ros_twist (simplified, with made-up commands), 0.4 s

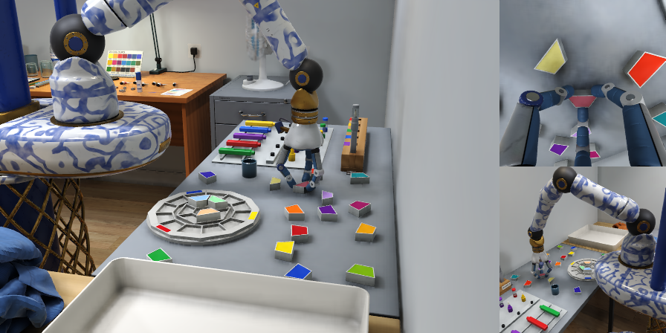R 536 121 803, 0 0 -100, 94 35 0, 31, tips 0 -23 146, 20 11 145, -21 12 146. Base. Camera 695 -977 1253, -24 91 -35, 97 25 -1

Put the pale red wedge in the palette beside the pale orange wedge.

twist: {linear: {x: 0.000, y: -0.002, z: 0.013}, angular: {x: 0.00, y: 0.00, z: 0.00}}
gripper: {position: 0.016}
thumb: {thumb_x: 0.000, thumb_y: 0.000, thumb_z: 0.000}
index: {index_x: -0.003, index_y: 0.002, index_z: -0.002}
middle: {middle_x: -0.004, middle_y: -0.001, middle_z: -0.001}
cmd_vel: {linear: {x: 0.000, y: 0.000}, angular: {z: 0.000}}
